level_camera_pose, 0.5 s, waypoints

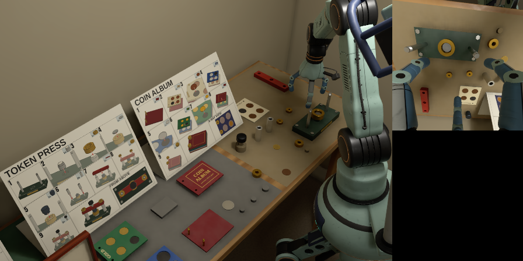R 411 993 1378, -1 100 0, -92 -1 -38, 113, tips 0 -67 147, 55 32 147, -55 32 146. Base. Camera 1132, 0 65 76, 100 0 0
R603748594499600500408499462113t500500500i500500500m500500500 B500500500

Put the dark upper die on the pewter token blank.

R574753606497600498414496449078t500514500i481489500m519489500
